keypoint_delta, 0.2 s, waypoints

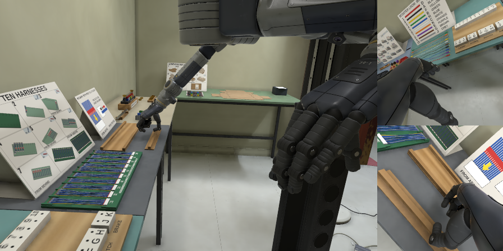R -167 386 1157, 0 100 0, -95 0 -31, 20, tips 17 23 107, 17 72 108, 7 44 74, -10 40 66, -22 39 59. L 169 136 296, 0 100 0, 94 0 33, 96, tips 15 12 123, 21 -106 124, 4 -106 125, -13 -107 122, -28 -104 102. Base. Camera 411, 1 28 96, 100 -4 0

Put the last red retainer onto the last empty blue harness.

R507500532507500494495500505t500500500i499500500m500500500r500500500l500500500 L500500500500500500500500500 B500500500
